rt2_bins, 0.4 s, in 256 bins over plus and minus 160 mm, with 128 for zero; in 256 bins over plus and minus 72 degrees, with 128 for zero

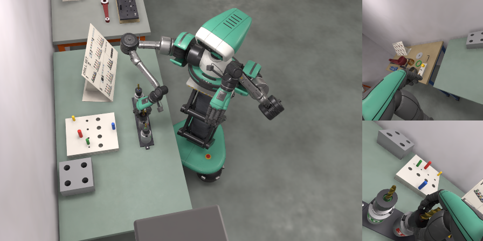R 401 -248 140, 1 1 -100, 61 -79 0, 35, tips 13 20 124, 24 70 126, 6 70 125, -10 40 59, -22 40 53. L 437 153 539, 0 0 -100, -100 0 0, 96, tips 15 12 123, 21 -106 124, 4 -106 125, -13 -107 122, -28 -104 102. Base. Camera 1299 337 1834, -49 -19 -85, -47 88 8

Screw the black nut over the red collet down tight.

0 128 129 128 128 128 44 202 128 128 128 128 128 128 128 128 128 128 128 127 128 128 127 128 128 128 128 128 128 0 128 128 128 128 128 128 128 128 128 128 128 128 128 128 128 128 128 128
